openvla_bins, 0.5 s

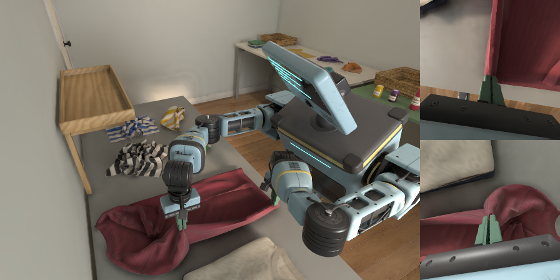R -91 273 805, -2 87 50, -91 20 -37, 3. L 257 244 994, 0 82 57, -42 -51 75, 2. Base. Camera 1611, 0 -83 -56

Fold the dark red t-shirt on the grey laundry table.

115 118 171 130 129 146 0 122 123 141 128 128 128 5 128 128 128
